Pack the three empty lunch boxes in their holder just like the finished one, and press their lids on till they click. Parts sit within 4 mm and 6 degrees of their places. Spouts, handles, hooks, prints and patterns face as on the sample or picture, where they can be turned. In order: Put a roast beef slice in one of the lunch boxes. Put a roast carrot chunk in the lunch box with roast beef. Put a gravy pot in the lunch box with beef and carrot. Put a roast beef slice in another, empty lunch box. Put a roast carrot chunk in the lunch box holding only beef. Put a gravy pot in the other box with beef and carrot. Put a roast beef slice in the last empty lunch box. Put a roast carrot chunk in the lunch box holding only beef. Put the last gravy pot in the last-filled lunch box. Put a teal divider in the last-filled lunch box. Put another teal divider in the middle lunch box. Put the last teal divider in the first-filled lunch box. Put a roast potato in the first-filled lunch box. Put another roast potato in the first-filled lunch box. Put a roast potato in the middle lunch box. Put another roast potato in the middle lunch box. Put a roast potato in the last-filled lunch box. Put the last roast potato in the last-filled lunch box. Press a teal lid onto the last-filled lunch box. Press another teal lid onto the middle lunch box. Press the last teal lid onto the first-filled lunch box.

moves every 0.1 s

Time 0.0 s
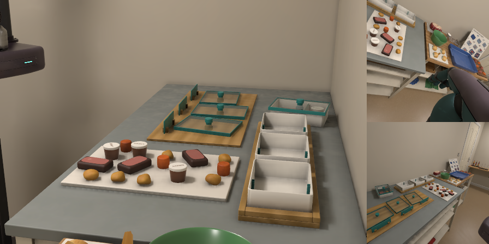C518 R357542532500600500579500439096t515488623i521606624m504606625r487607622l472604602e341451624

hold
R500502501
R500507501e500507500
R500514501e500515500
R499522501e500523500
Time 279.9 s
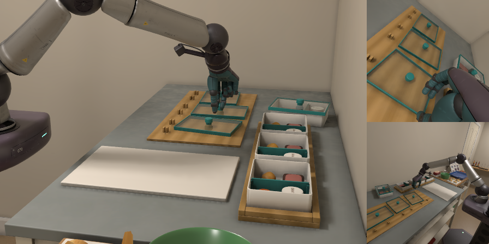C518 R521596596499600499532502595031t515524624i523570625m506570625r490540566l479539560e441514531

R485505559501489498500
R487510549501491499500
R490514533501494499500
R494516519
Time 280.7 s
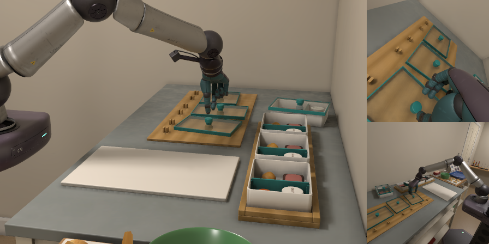C518 R518602613500600500522500598031t515524624i523570625m506570625r490540566l479539560e446519540

hold
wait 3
R499498498
hold
hold
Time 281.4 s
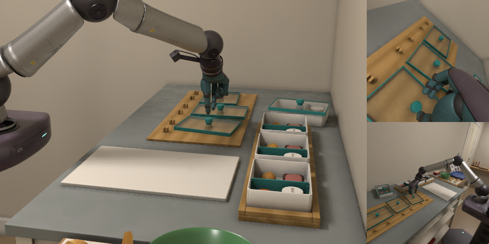C518 R518602613500600500521500598031t515524624i523570625m506570625r490540566l479539560e446519540

R499499499
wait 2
R498506498
R497513498501499500500
R497519498
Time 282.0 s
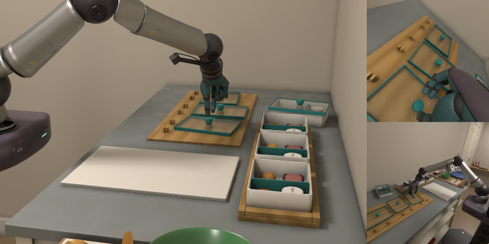C518 R517605613500600500521500598031t515524624i523570625m506570625r490540566l479539560e447519539

R498520499t500505500i500496500m500495500
R499518499
R499514499t500505500m500495500
R499508499t500505500i500496500m500495500
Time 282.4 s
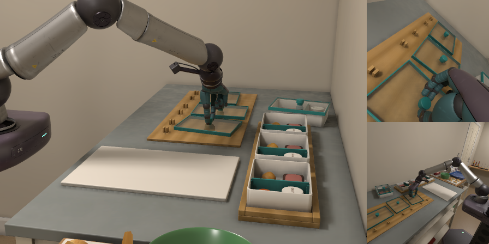C518 R517611613500600500520500598021t515529625i523566625m506565625r490540566l479539560e449523539

Rt500504500m500495500
Rt500499500i500496500m499500500
Ri500496501m500501500
Rt500503499i500501500m500498499
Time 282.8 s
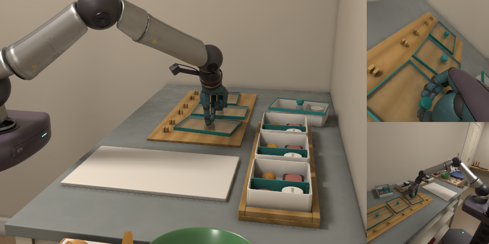C518 R517612613500600500520500598020t515528625i524562626m506564625r490540566l479539560e449523539

Rt501509498i500500499m500496499r500500498l500500499
Rt501508498r500500497l500500497
Rr500500497
R499493499t500505499i500498500r500500497l501500497
